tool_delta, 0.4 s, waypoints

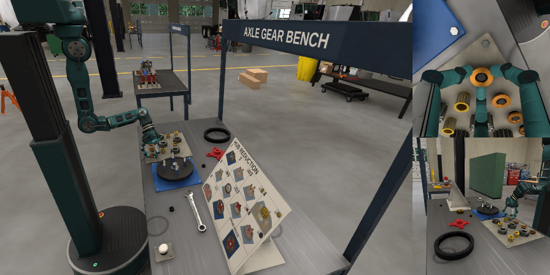R -294 692 1033, 0 100 0, -69 0 72, 32, tips 0 -24 152, 21 12 152, -21 12 152. Base. Camera 708, 1 49 87, 100 -2 0

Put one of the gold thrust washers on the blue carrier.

R498490467500500502485t500512495i485491493m515492493
